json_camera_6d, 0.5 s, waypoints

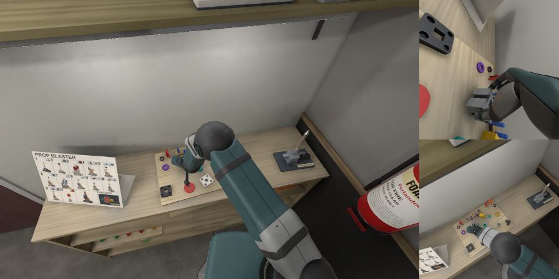R -144 135 999, 19 26 95, -90 -34 27, 32, tips 15 14 125, 16 78 125, 6 43 69. Base. Head 11 51. Camera 927, 0 -63 -78
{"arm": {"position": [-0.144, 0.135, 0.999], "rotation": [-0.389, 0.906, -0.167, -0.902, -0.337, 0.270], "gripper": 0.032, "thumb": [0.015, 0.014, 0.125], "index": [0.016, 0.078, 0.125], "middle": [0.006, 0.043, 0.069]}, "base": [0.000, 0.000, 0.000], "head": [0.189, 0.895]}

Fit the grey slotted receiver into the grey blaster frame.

{"arm": {"position": [-0.054, 0.084, 0.951], "rotation": [-0.492, 0.860, -0.137, -0.837, -0.424, 0.344], "gripper": 0.017, "thumb": [0.016, 0.039, 0.120], "index": [0.018, 0.053, 0.120], "middle": [0.006, 0.043, 0.065]}, "base": [-0.001, 0.000, 0.000], "head": [0.189, 0.895]}
